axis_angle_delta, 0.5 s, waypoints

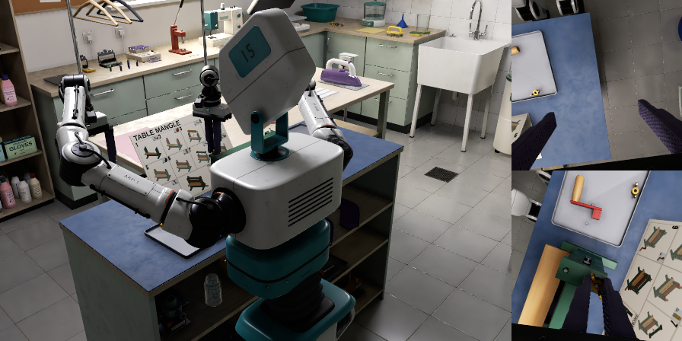R 510 -182 228, 0 0 -100, 97 25 0, 17. L 538 257 289, 0 0 -100, 0 100 0, 128. Base. Camera -725 835 922, 64 -63 -44, -71 -71 -2

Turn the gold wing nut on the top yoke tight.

right position: 0.0 0.0 0.0; rotation: 0.00 0.00 -1.00 30.7; gripper: 0.0
left position: 0.0 0.0 0.0
base: 0.0 0.0 0.0
